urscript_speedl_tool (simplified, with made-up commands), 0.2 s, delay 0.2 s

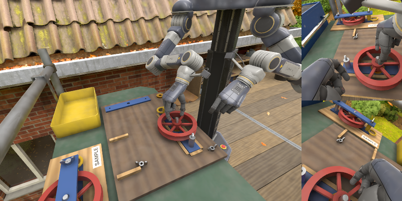R 86 373 475, 10 98 -16, -89 2 -46, 30, tips 15 16 124, 15 78 125, 6 43 74, -10 40 65, -21 40 59. L 239 342 474, -32 90 29, 66 -1 75, 36, tips 15 -12 112, 15 -82 113, 6 -44 74, -10 -40 66, -21 -39 60. Base. Camera 1266, -3 52 85, 100 5 0

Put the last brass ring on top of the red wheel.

right: speedl(in_tool([-0.130, 0.109, -0.074, 0.07, -0.10, -0.61]), a=5)
right: rq_move(176)
right: set_thumb([0.000, 0.000, 0.000])
right: set_index([0.000, 0.000, 0.000])
right: set_middle([0.000, 0.000, 0.000])
right: set_ring([0.000, 0.000, 0.000])
right: set_little([0.000, 0.000, 0.000])
left: speedl(in_tool([0.188, 0.062, 0.136, 0.01, 0.01, -0.03]), a=5)
left: rq_move(160)
left: set_thumb([0.000, 0.000, 0.000])
left: set_index([0.000, 0.000, 0.000])
left: set_middle([0.000, 0.000, 0.000])
left: set_ring([0.000, 0.000, 0.000])
left: set_little([0.000, 0.000, 0.000])
set_base([0.000, 0.000, 0.00])
